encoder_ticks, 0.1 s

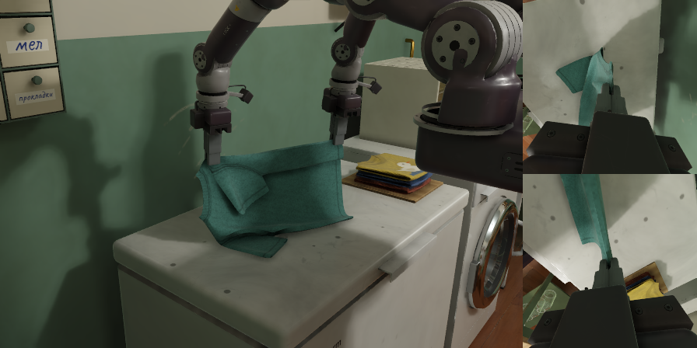R joints -5 44 10 102 -8 18 -55, 481 -164 201, 10 -4 -99, 92 -37 10, 4. L joints -3 63 6 64 3 42 69, 607 151 200, 9 -4 -100, 92 -37 10, 4. Torso joints 910. Base. Camera -166 886 538, 61 -72 -33, -76 -65 0
1994,2551,2166,3214,1953,2248,1417,4,2012,2760,2117,2774,2082,2528,2832,4,910,0,0,2048

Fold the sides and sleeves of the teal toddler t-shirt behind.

2004,2592,2165,3168,1930,2237,1428,6,2005,2825,2096,2702,2086,2538,2837,7,910,0,0,2048
